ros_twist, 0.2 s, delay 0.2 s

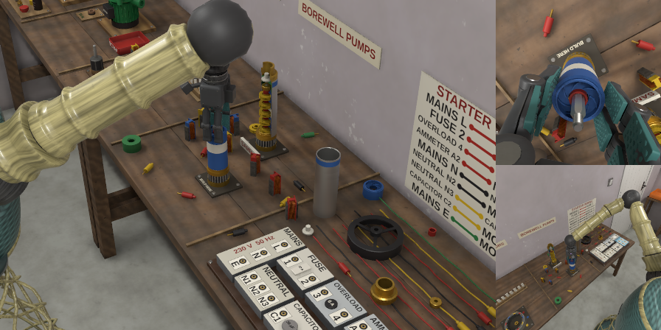R 674 -195 173, 0 0 -100, 87 50 -1, 50. Base. Camera -386 -1409 1248, 56 58 -59, 72 -70 -1

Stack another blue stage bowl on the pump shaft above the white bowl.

twist: {linear: {x: 0.000, y: 0.000, z: 0.000}, angular: {x: 0.01, y: 0.01, z: 0.00}}
gripper: {position: 0.062}
cmd_vel: {linear: {x: 0.000, y: 0.000}, angular: {z: 0.00}}
